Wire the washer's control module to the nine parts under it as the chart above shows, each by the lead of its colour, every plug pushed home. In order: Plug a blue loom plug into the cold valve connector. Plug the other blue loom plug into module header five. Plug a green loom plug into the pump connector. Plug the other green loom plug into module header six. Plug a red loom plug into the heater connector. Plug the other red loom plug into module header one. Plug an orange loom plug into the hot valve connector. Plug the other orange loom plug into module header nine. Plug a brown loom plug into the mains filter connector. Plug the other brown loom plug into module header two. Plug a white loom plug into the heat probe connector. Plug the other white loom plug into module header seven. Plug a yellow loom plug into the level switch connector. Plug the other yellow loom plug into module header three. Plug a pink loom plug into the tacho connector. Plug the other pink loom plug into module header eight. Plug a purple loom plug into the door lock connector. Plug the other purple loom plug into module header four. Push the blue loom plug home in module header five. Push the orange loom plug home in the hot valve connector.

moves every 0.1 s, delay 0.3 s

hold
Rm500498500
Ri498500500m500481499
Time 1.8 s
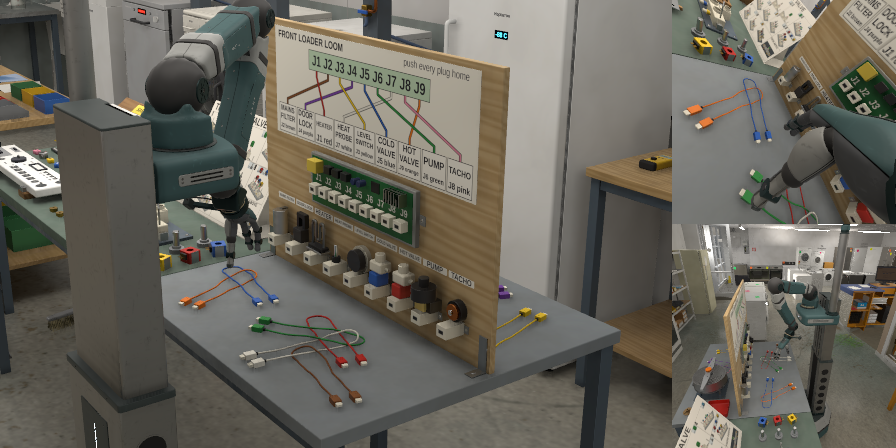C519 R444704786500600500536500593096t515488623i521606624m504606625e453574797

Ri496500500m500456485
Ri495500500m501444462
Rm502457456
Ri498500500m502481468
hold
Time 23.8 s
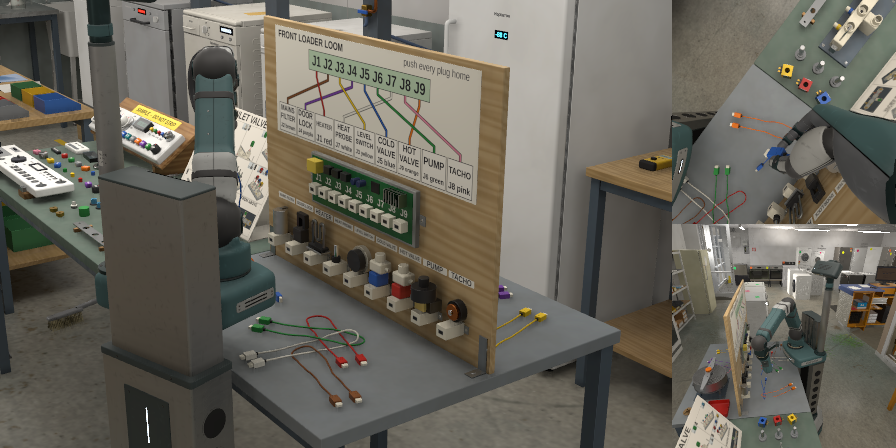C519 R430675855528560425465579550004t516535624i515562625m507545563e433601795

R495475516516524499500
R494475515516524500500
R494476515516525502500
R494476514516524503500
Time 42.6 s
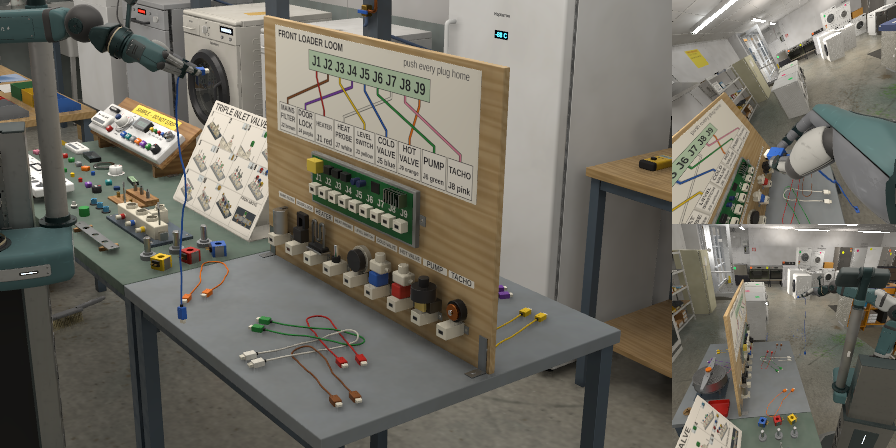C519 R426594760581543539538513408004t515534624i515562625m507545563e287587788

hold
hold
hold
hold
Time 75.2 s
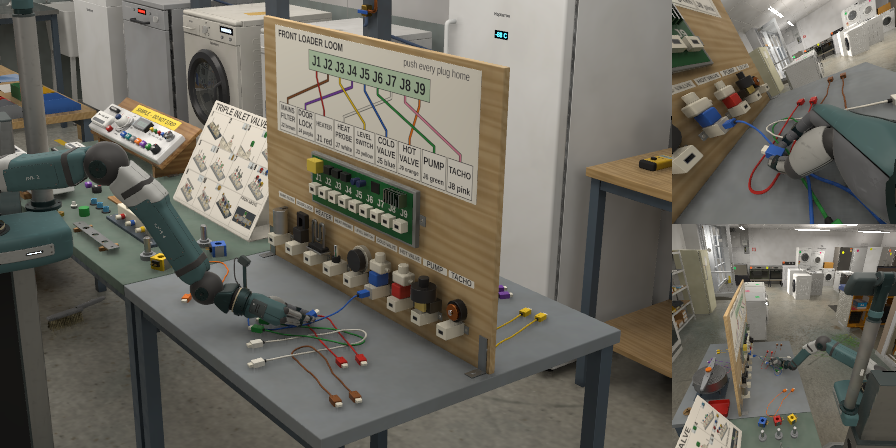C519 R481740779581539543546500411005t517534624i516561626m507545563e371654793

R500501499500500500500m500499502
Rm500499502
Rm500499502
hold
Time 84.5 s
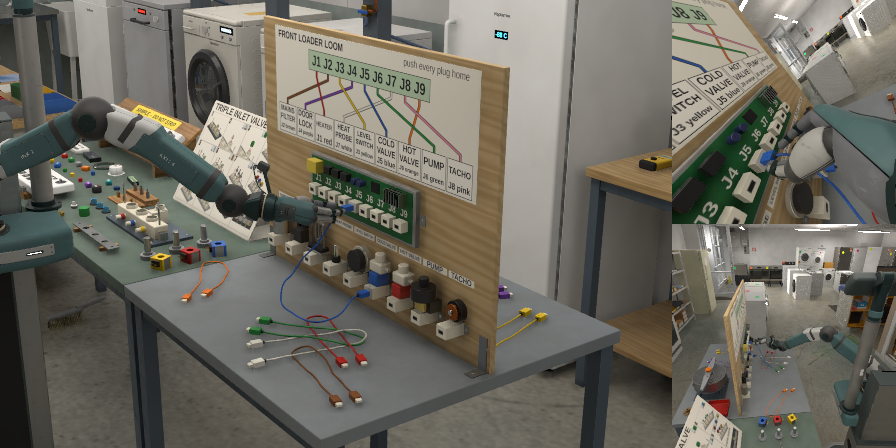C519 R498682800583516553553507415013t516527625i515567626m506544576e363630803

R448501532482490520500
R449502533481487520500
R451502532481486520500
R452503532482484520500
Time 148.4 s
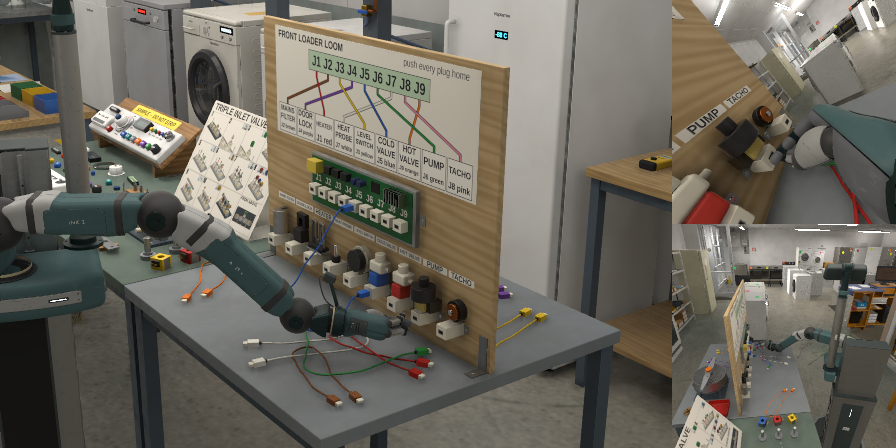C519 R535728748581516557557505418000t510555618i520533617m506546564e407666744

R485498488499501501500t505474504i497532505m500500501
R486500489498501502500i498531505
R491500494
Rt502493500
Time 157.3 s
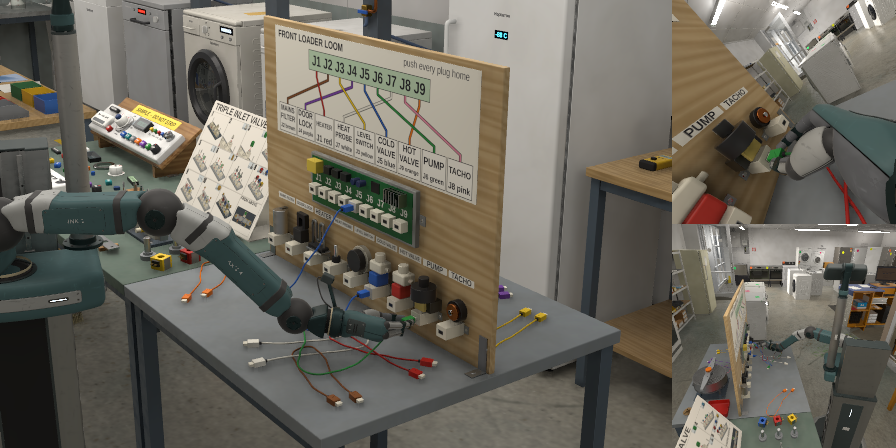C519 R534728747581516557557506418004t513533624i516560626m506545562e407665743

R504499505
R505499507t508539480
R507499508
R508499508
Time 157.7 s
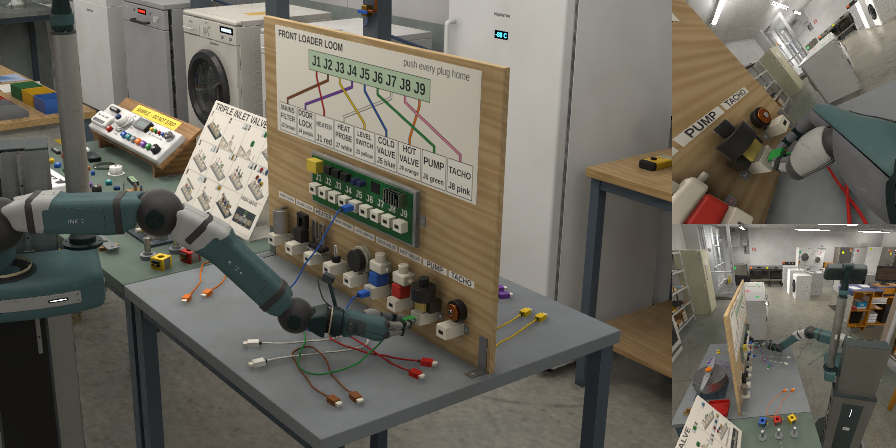C519 R534728747581515557557506418003t512534624i516560626m506545563e407665743

R509499510500499499500
R509500510
hold
R507500508499499500500
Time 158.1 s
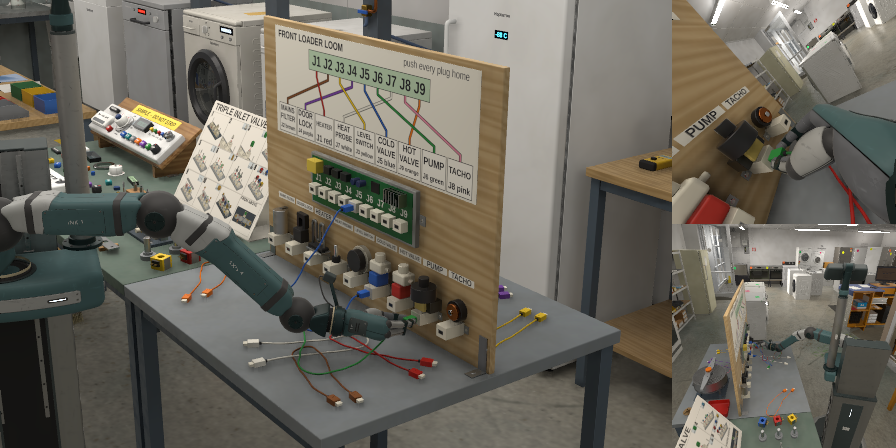C519 R535728747581515557557507418003t513534624i516560626m506545563e407666744

hold
hold
R505501506t507533485i507465482m500501499
R502501504t506529488i505470486
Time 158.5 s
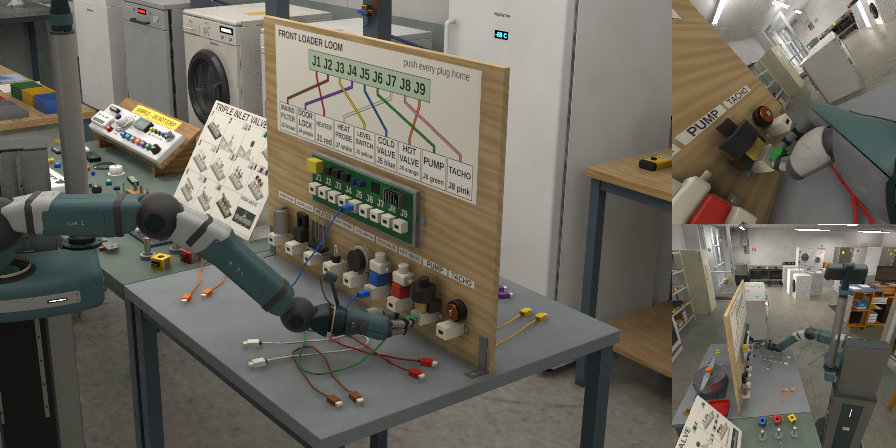C519 R536728748580515557557506418003t512534624i516560626m506545563e407667744

R501501502500500500500t506525490i505473488
R499502500t505524491i504474489
Rt504517494i503481493m500499503
Rt503504498i500495497m500499504
R500500501t501495500i497504499m500499508
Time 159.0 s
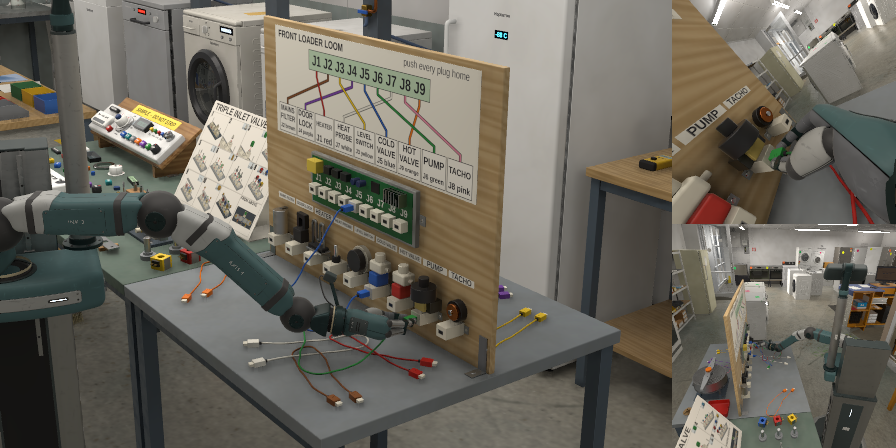C519 R535728748580516557557506418004t512534624i516560626m506545562e407666744

Rt501494500i498505499m500499509
Rt502494501i499505500m500499509
Rm500500508
Rt500499500i500501500
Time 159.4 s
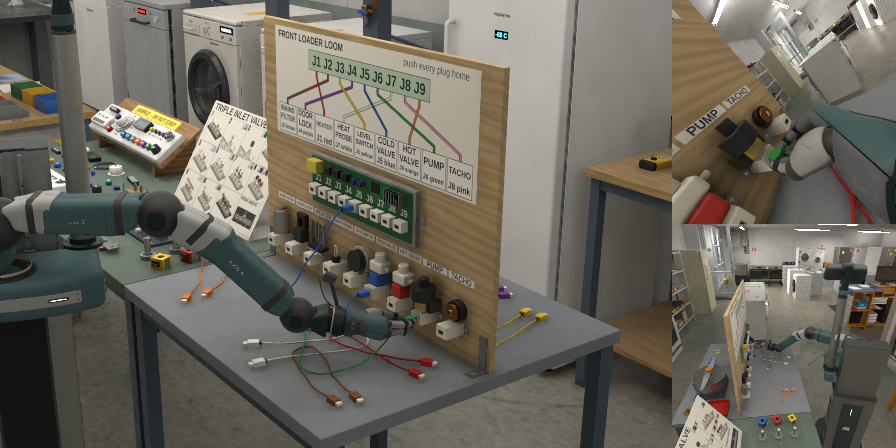C519 R535728748581516557557506418005t514533624i516561626m506544565e407666744

R501500501i500499500m499501504
hold
R500500501
Rm500501501
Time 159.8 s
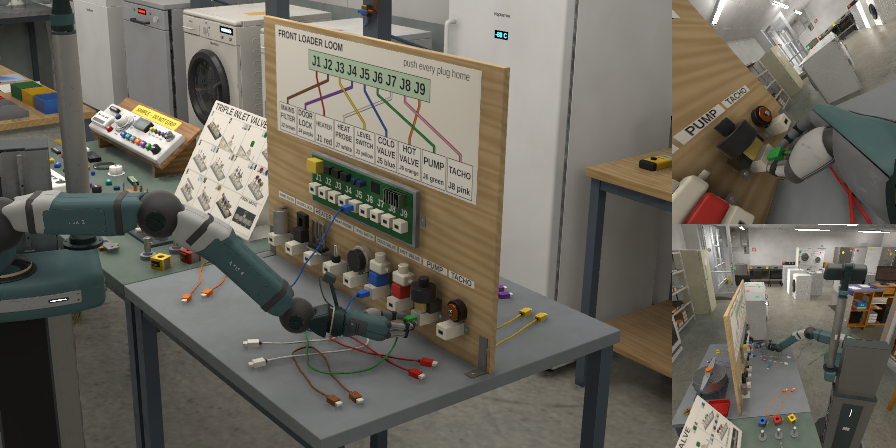C519 R535728747581516557557506418013t515527625i515567625m507543575e407666744

hold
R499499499t500496500i500504500m500501500
R491498494500501500500
R484497489500502500500m500500499
R487497491
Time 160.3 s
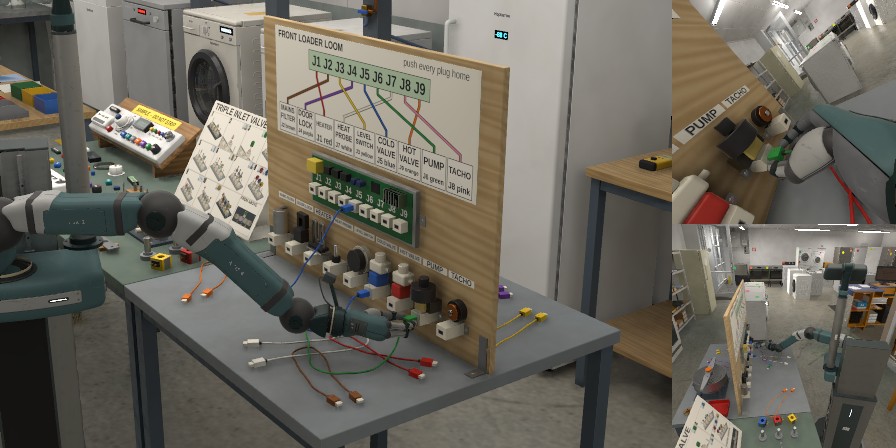C519 R535728748581516557557506418012t515528624i515566625m506544576e407666744

Rm500499498
hold
hold
R488499492500501500500
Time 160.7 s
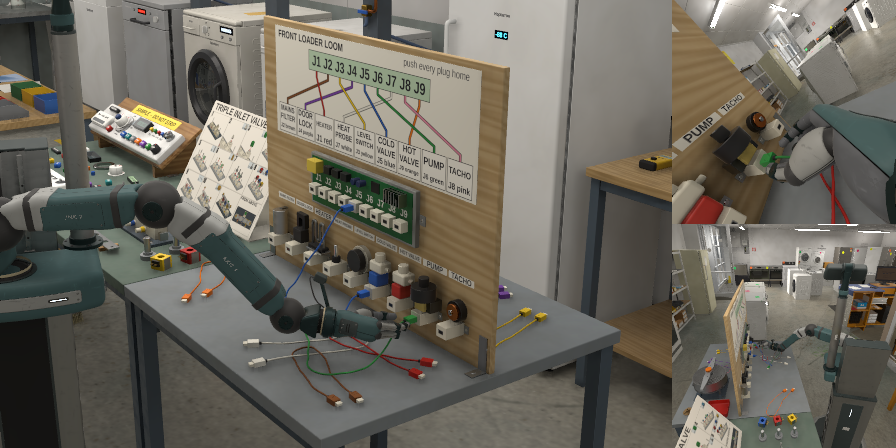C519 R530727744582516556555506417018t515524624i515570625m506544576e407660742

R474498485500502500500
R459490486499502502500
R448483492497501504500
R443476503496499506500
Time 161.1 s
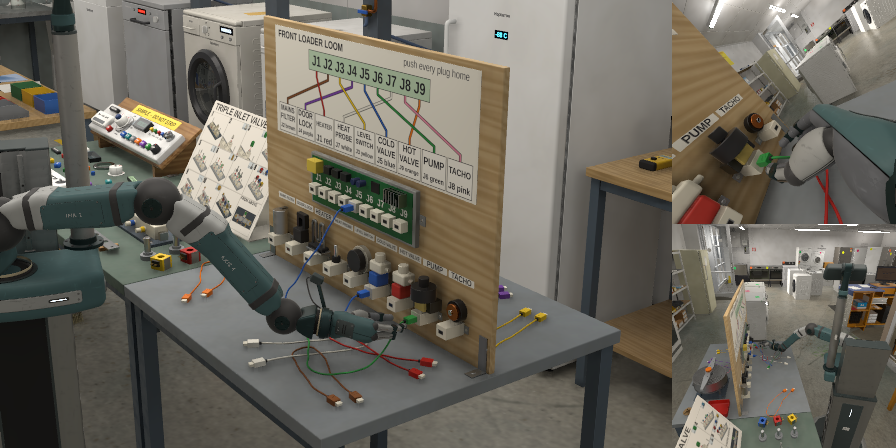C519 R528727743582516555555506417018t515524624i515570625m506543574e406658742

R444472512495498508500
R445470517495496509500
R444470517495496510500
R444470516495496510500
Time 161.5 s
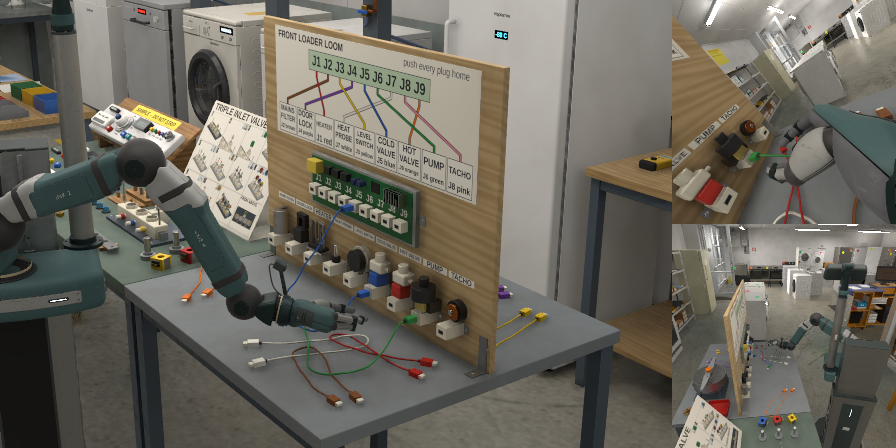C519 R508721740582522553553506415018t515524624i515570625m506543574e400637740

R444470515495496509500
R444470515495495509500
R444471514494495509500
R444471512495495509500
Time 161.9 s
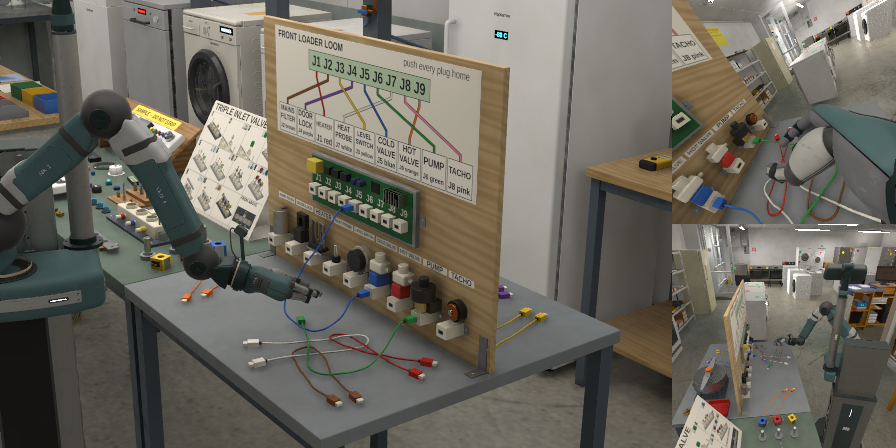C519 R484709746575537555556508418018t515524624i515570625m506543574e384613743

R447471510495496509500
R456476508496496508500
R467483507497497506500
R483491505
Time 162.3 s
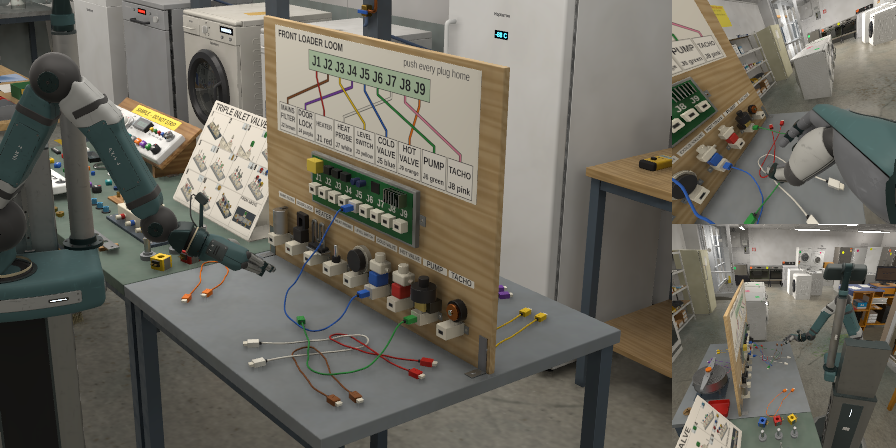C519 R456695751565552556560510421018t515524624i515570625m506543574e360595746

R495497503499499501500
hold
hold
hold
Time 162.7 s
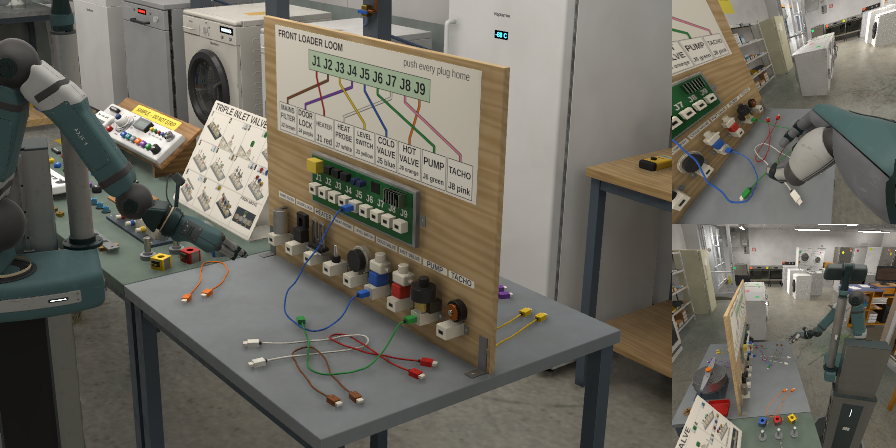C519 R445689753560558556562511423018t515524624i515570625m506543574e340588747

R500500500
B502500501
B509500505
B519500510
B530500516
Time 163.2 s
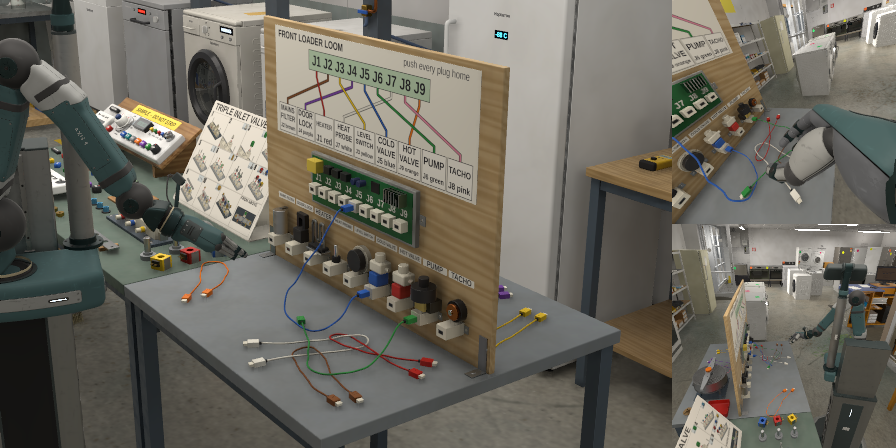C519 R445689754559558556563511423018t515524624i515570625m506543574e340588747

B539501521
B547501525
B554501527
R500500500 B560502530
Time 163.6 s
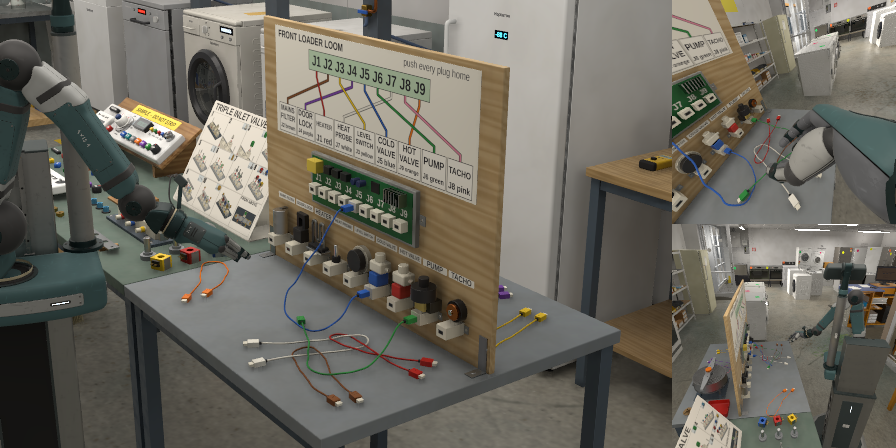C519 R447689750558558557565511424018t515524624i515570625m506543574e343588740

B564502534
B567502534
B568502535
B567502535
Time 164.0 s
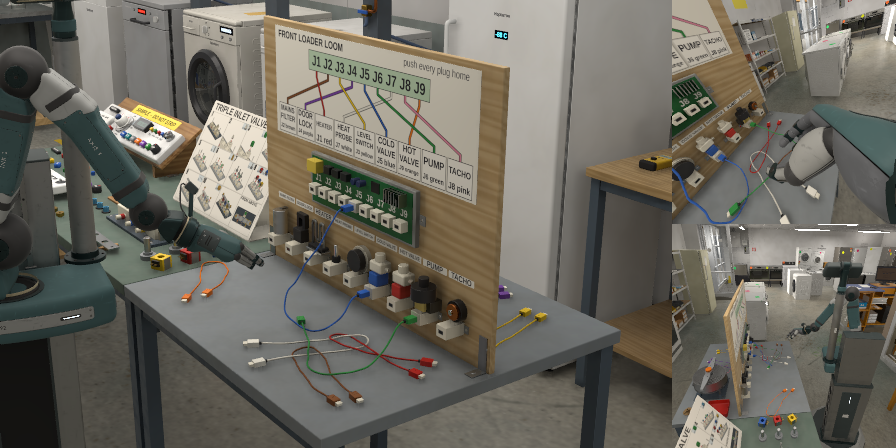C519 R455689739553558562571511430018t515524624i515570625m506543574e352588721

B565502533
B562502532
B556502529
B550502525
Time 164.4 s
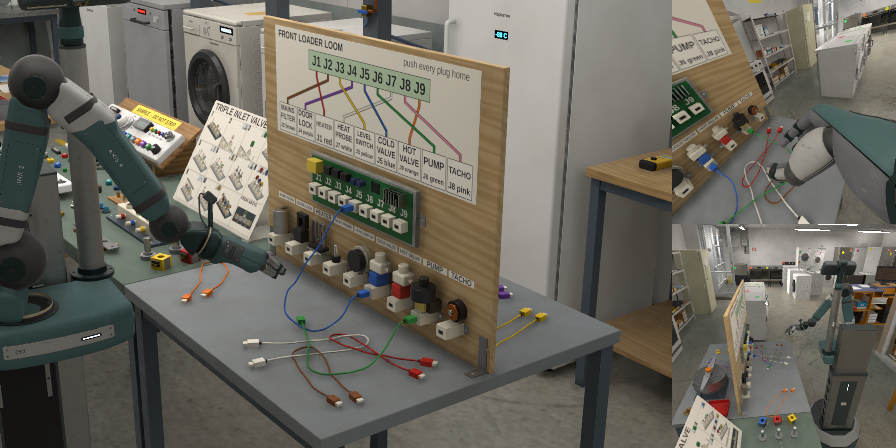C519 R465689728546558567577511437018t515524624i515570625m506543574e366588697

B542501520
B533501515
R500500500 B523501512
B513501507
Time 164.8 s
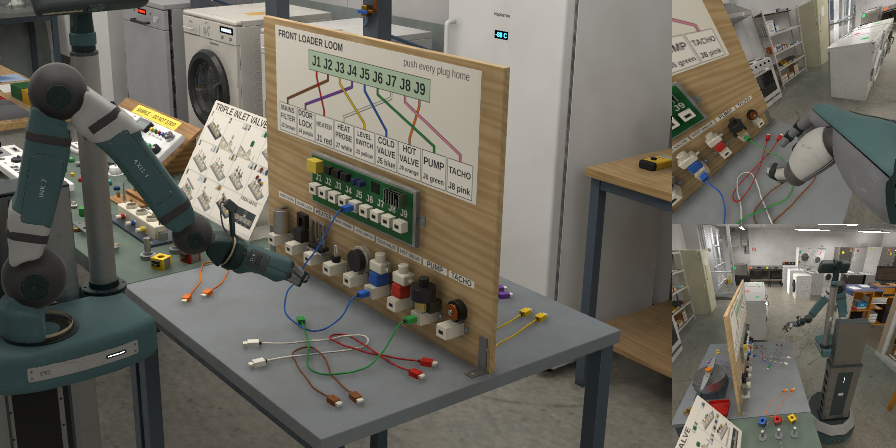C519 R477689716539558572583511446018t515524624i515570625m506543574e380588678

B506500504
B510501512
B521501528
B534502542
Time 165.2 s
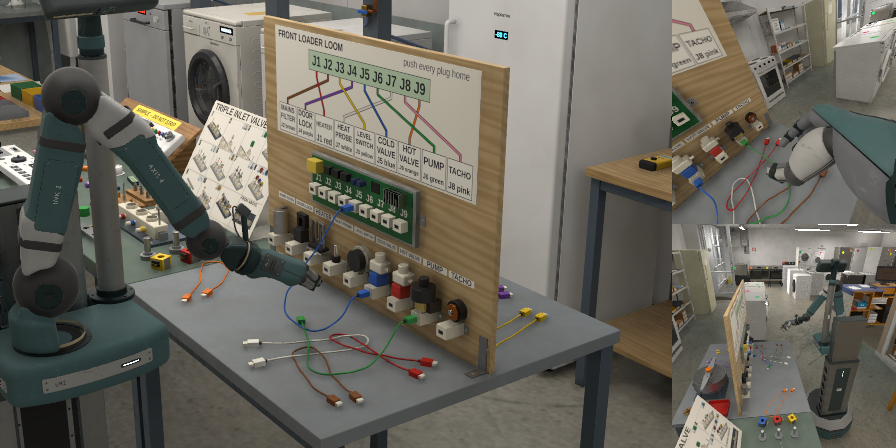C519 R483689712536558573585511449018t515524624i515570625m506543574e387588670

R501500499 B543502552
B550503561
R500500501500500500500 B554504567
B556504569
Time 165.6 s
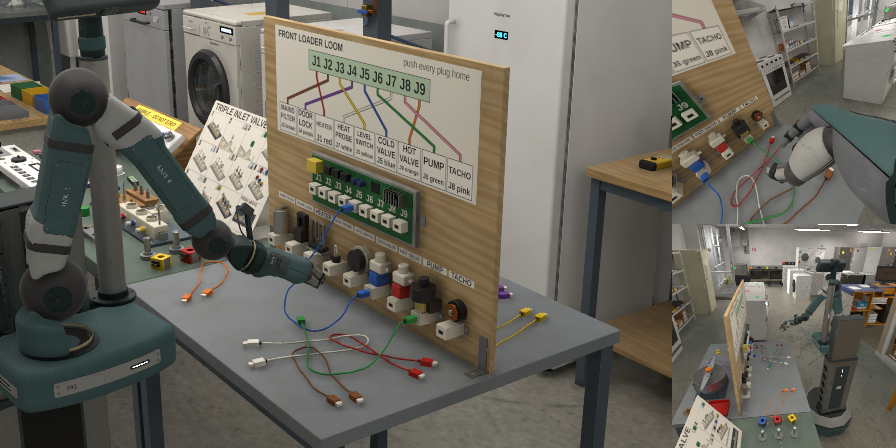C519 R485689715531558575589511455018t515524624i515570625m506543574e392588666

B553503564
B546503557
B538502549
B528502535
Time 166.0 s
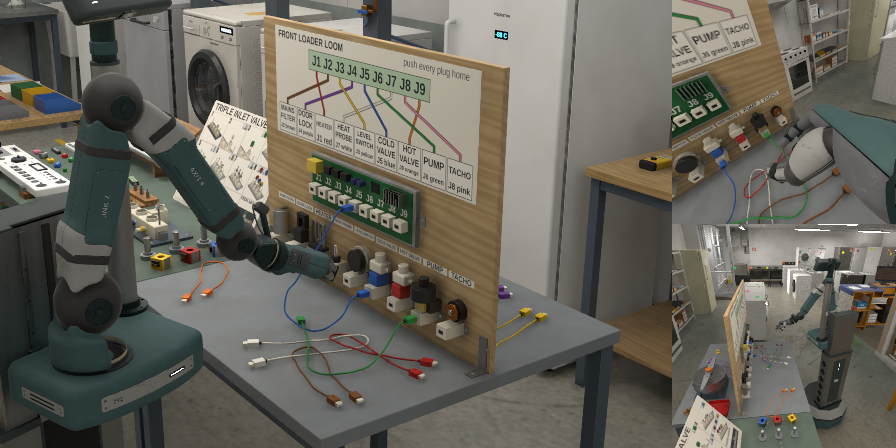C519 R490689722515558580596511474018t515524624i515570625m506543574e410588655

B516501519
R499500499
hold
hold
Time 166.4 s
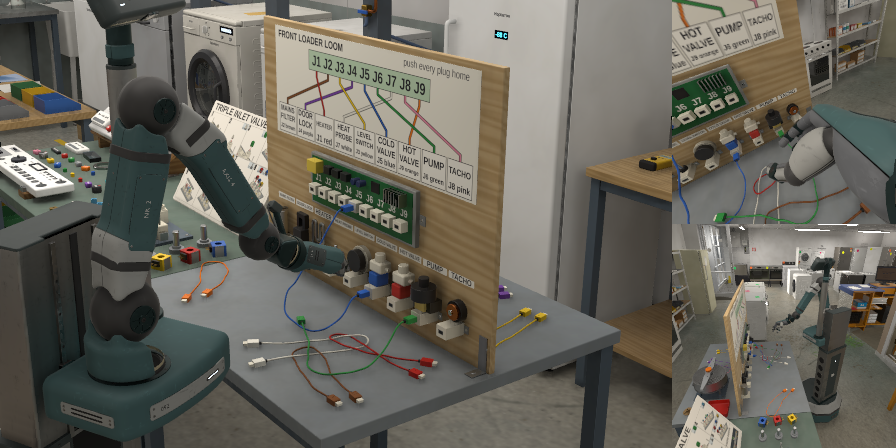C519 R493689728503558581599511489018t515524624i515570625m506543574e423588650

hold
hold
hold
R500500500
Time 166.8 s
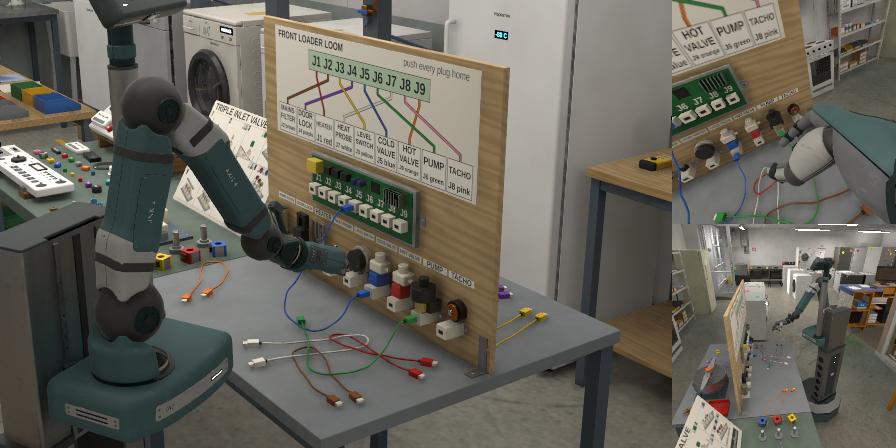C519 R493689728502558581599511489018t515524624i515570625m506543574e424588649

hold
hold
hold
R497508508501498499500
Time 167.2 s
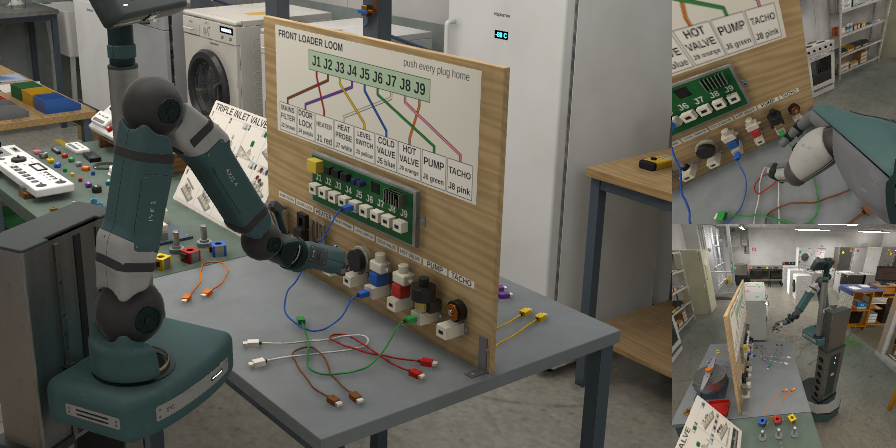C519 R493689728502558581599511490018t515524624i515570625m506543574e425588649

R494517518502496498500
R491527528504494497500
R487533534505493496500
R484536537506492495500
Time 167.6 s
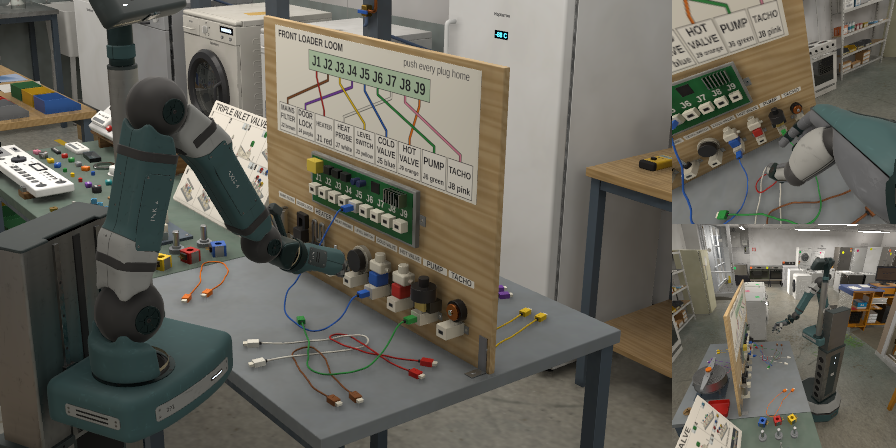C519 R492692731501557582599510492018t515524624i515570625m506543574e426589651

R482538538506492496500
R480538538506492496500
R479538536506492496500
R481541527505494497500
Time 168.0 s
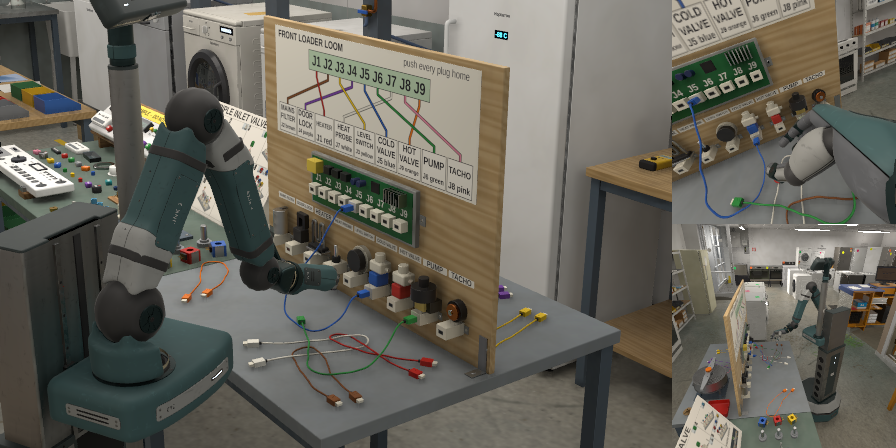C519 R487706746495551586600504503018t515524624i515570625m506543574e438597669

R485544516504496498500
R490539506502498499500
R494529499
R497515497
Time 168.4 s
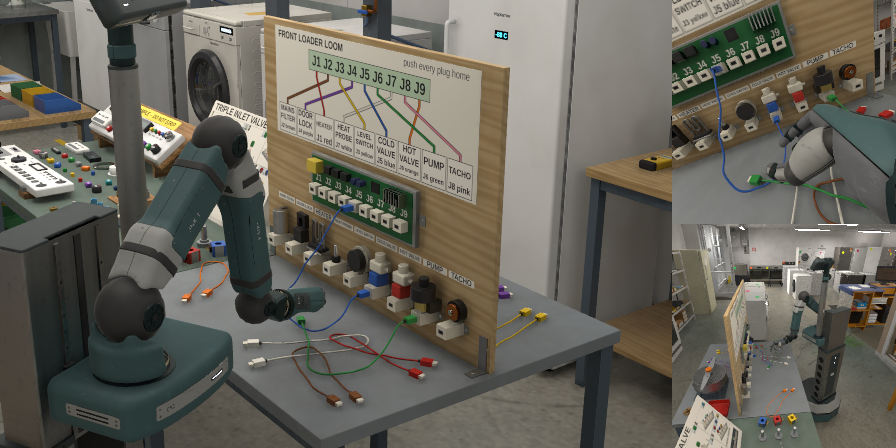C519 R479723759489545588599498514018t515524624i515570625m506543574e446614689

R499505498500500500500
hold
hold
R501503513500499500500
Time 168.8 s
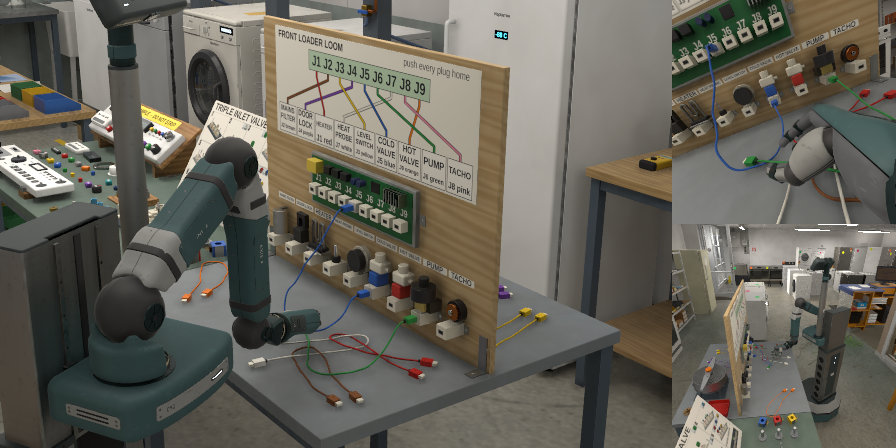C519 R477734759488544589599498515018t515524624i515570625m506543574e450626698

R502506526501498501500
R503509535501498502500
R504511537501498502500
R502514535501498501500
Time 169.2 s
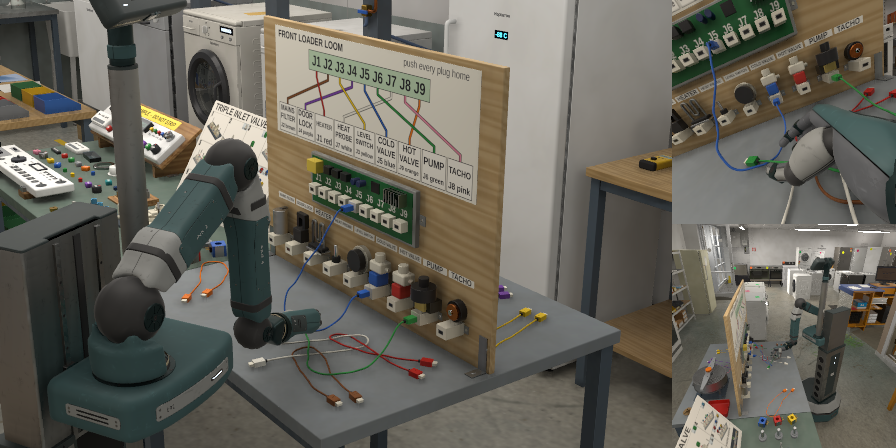C519 R477735763487544589599498516018t515524624i515570625m506543574e449627699

R500517530500498501500
R499515520500498500500
R499510510
R499505503
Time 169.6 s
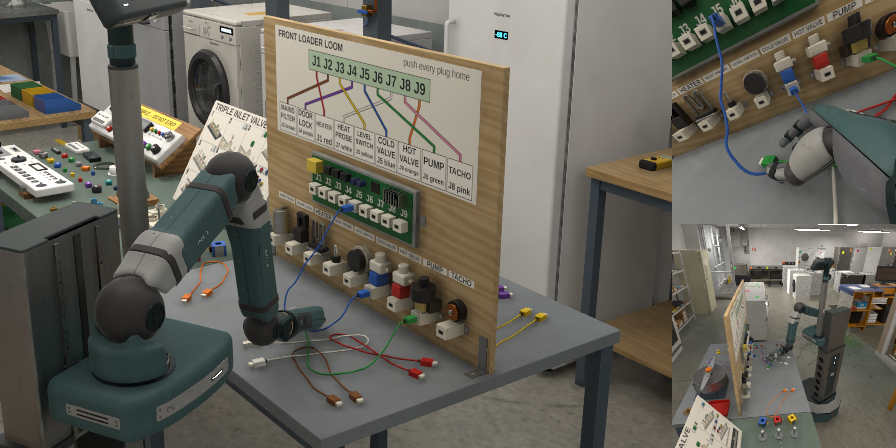C519 R478740779482542589598500520018t515524624i515570625m506543574e449635704

hold
R500500500
hold
R501500498
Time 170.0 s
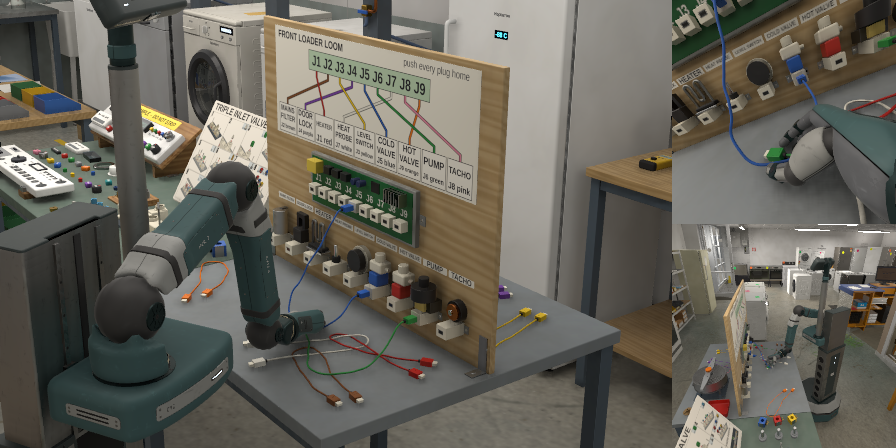C519 R478744783481542589598500521018t515524624i515570625m506543574e448640707

R502496491500501500500
R503492484500502500500
R505490481500503500500
R507489483500503500500
R511490493500503500500
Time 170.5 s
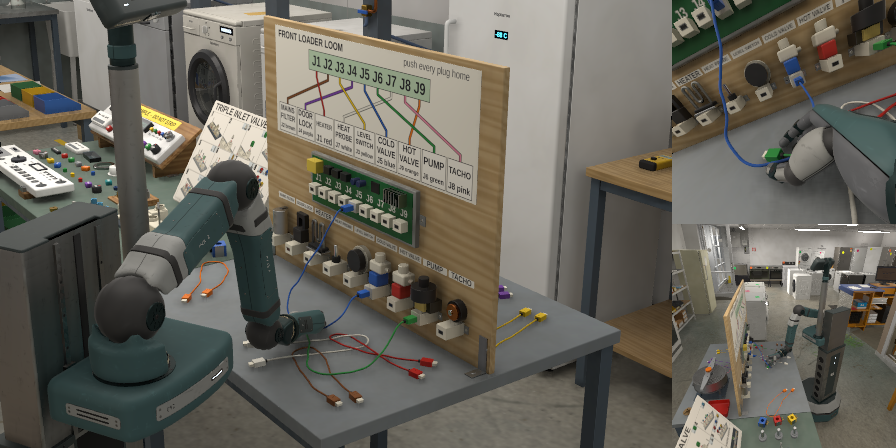C519 R478743780482542589598500520018t515524624i515570625m506543574e449639706

R514492503
R511496513
R506499519500499500500
R498503519500498500500
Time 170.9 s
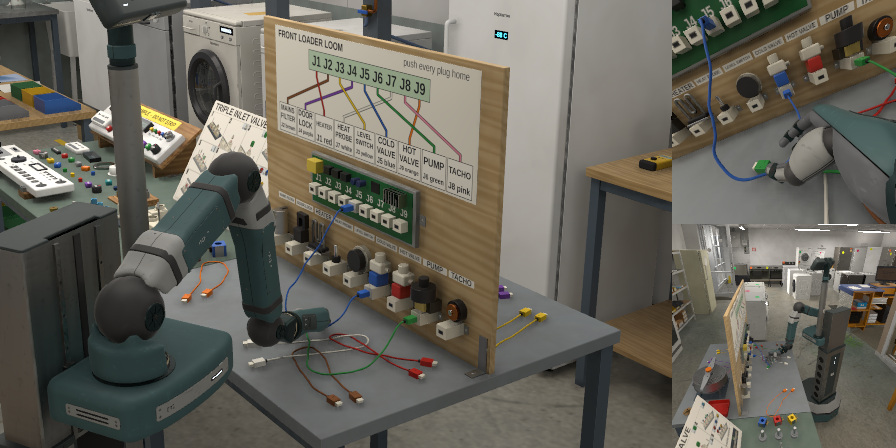C519 R482739775485542589599500516018t515524624i515570625m506543574e450634703

R491505515500497500500
R486507506500497500500
R484508498500498500500
R488510496
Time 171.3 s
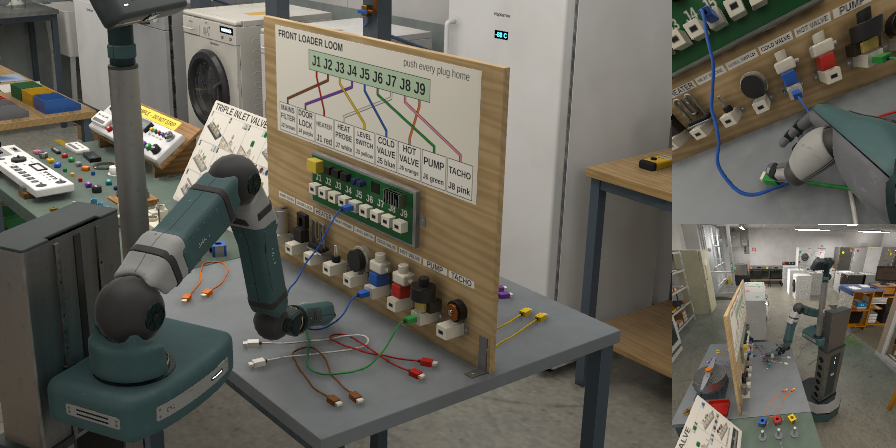C519 R483739783484542589598500518018t515524624i515570625m506543574e450636704

R494511498500499500500
R498507499
hold
hold
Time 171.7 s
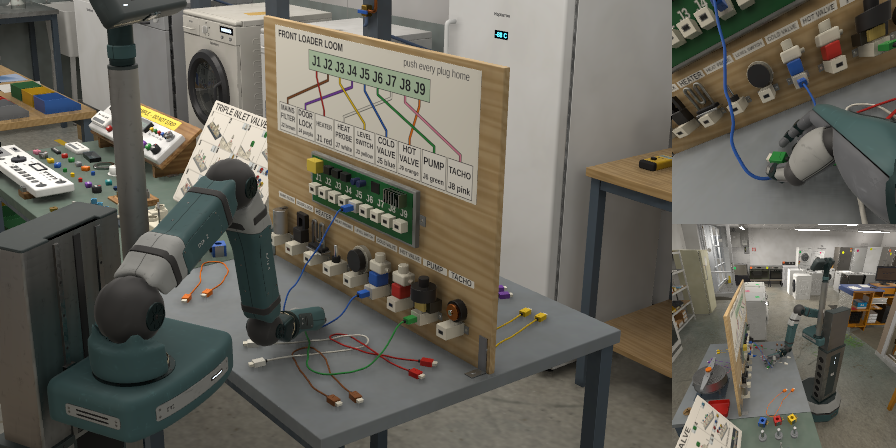C519 R478743783481542589598500521018t515524624i515570625m506543574e448639706

Rt500504500i500495500
hold
Ri500495500
Rt499504500i500495500
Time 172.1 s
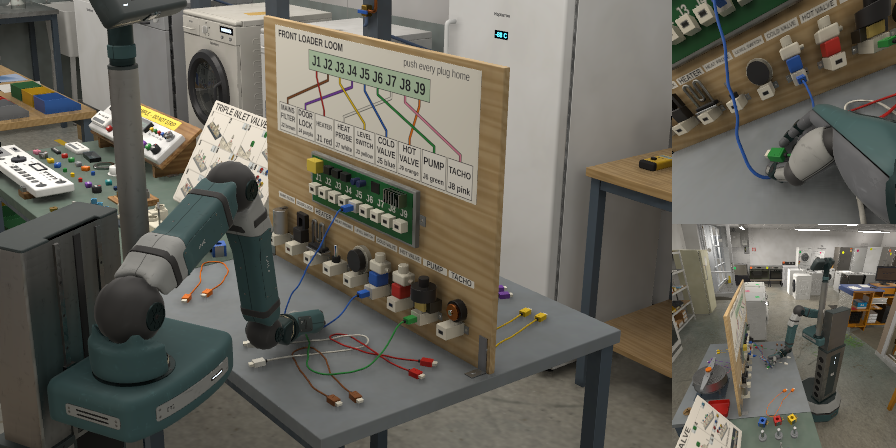C519 R478744783481542589598500521018t516524624i515570625m506543574e448640707

Ri500495500
Rt499503500i500495500
Rt499504500i500494500
Ri500496500
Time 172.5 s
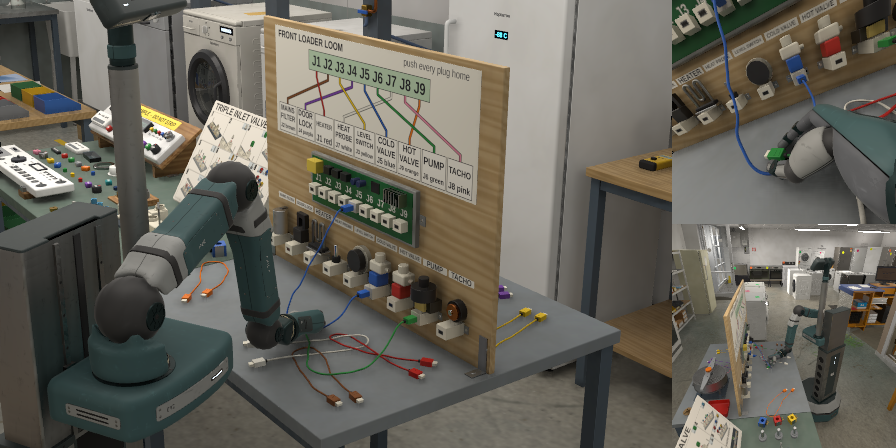C519 R478744783481542589598500521010t516529624i515564626m506543574e448640707

Ri501496499
Rt500508498i502491497m500500498
Rt500512497i502487496m500500497
Rm500500497
